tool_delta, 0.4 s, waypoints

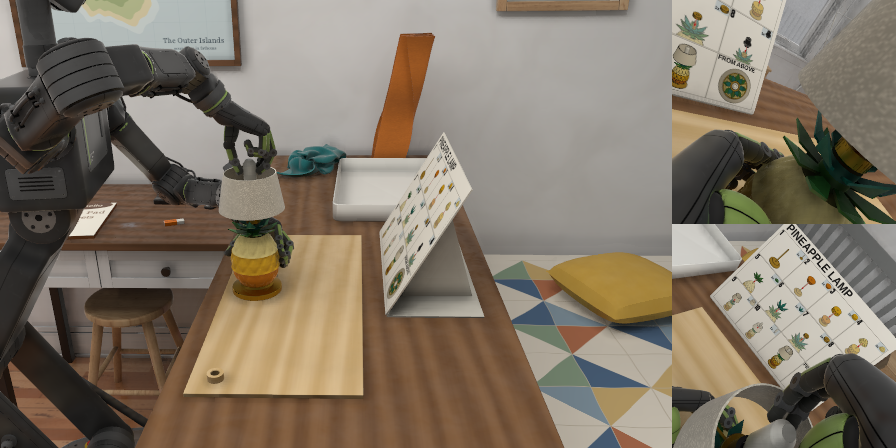R -171 372 1215, 0 100 1, 95 0 32, 22, tips 15 26 124, 24 63 125, 6 62 125, -10 40 66, -21 39 60. L -171 560 1223, -14 34 -93, -99 0 15, 96, tips 15 11 123, 21 -104 125, 4 -101 125, -13 -100 122, -28 -98 106. Base. Camera 650, 0 38 93, 100 1 0

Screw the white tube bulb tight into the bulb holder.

R499500500500501602482t501516496i498494498m500495497r500500496l500500496 L499501502500500500487t499486504i499505501m500504501r500501500l500500500 B500500500
